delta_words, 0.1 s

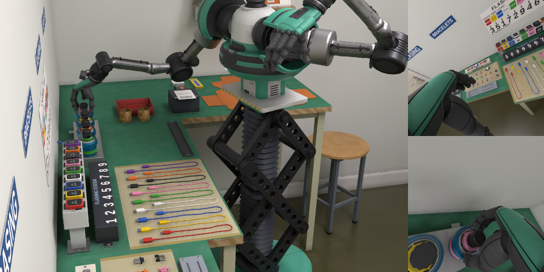R -463 733 1971, 1 100 -1, -88 1 47, 51, tips 14 14 124, 24 80 125, 6 79 125, -10 41 58, -21 40 52. L 207 355 1293, 0 100 0, 88 0 48, 96, tips 15 12 123, 21 -106 124, 4 -106 125, -13 -107 122, -28 -104 102. Base. Camera 1634, 0 39 92, 100 0 0

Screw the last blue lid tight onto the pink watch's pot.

R left 1 tipaway 1 cw 29 close 15t504530493i498485498m500488497r500501499l500500499 L left 1 B500500500
